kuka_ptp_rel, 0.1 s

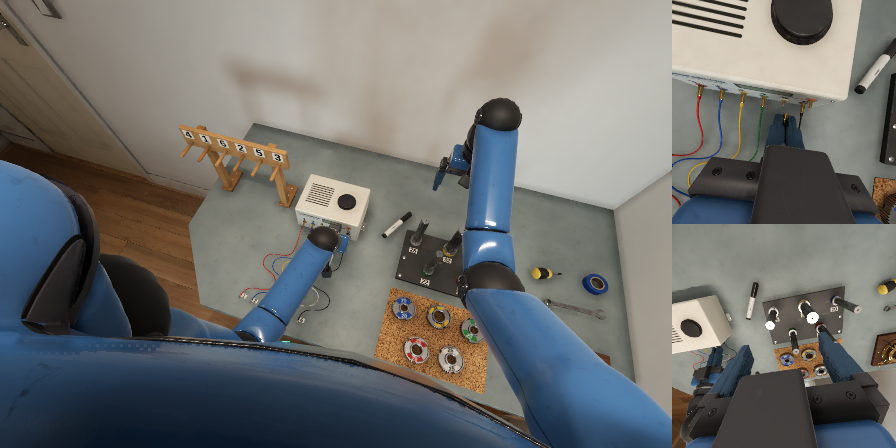R joints -9 37 77 0 -114 9, 627 -125 1101, 0 0 -100, 0 -100 0, 94. L joints -11 -3 87 -6 -55 13, 512 155 864, 48 0 -88, 0 -100 0, 6. Torso joints 832. Camera 94 21 1740, 47 15 -87, 31 -95 0

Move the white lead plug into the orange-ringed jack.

R: PTP_REL {A1 0.01, A2 0.10, A3 -0.25, A4 0.00, A5 0.11, A6 -0.01}
L: PTP_REL {A1 -1.02, A2 0.22, A3 0.70, A4 -0.48, A5 -1.07, A6 1.06}
L: GRIP(0.0)
